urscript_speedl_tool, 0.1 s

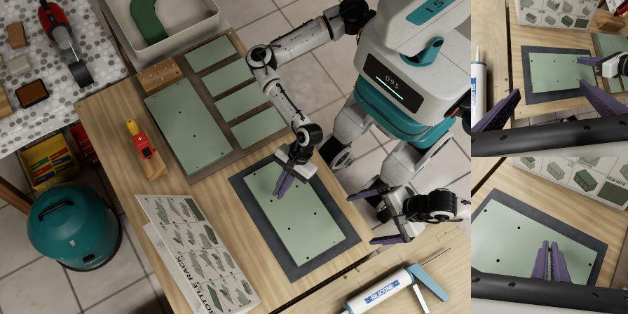R 65 1541 525, -32 87 -38, -76 0 65, 6. L 294 1396 394, -56 82 10, -45 -40 80, 128. Base. Camera 1628, -4 92 39, 100 5 0

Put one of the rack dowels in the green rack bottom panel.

speedl(in_tool([0.042, -0.230, 0.043, 0.21, 0.04, -0.43]), a=5) # right
rq_move(255) # right
speedl(in_tool([0.000, 0.000, 0.000, 0.00, 0.00, 0.00]), a=5) # left
rq_move(0) # left
set_base([0.000, 0.000, 0.00])
